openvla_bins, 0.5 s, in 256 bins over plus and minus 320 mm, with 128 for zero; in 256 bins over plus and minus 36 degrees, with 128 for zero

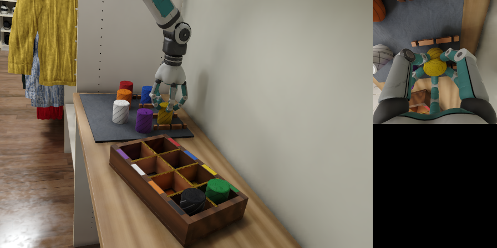R -69 -65 1126, -16 89 42, 78 37 -50, 43, tips 0 -29 146, 30 -10 146, 18 24 146, -17 23 146, -29 -10 146. Base. Camera 503, 16 -89 -42

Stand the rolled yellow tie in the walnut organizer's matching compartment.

135 116 108 128 130 128 45 128 128 128 128 128 128 128 128 128 128 128 128 128 128 128 128 128 128
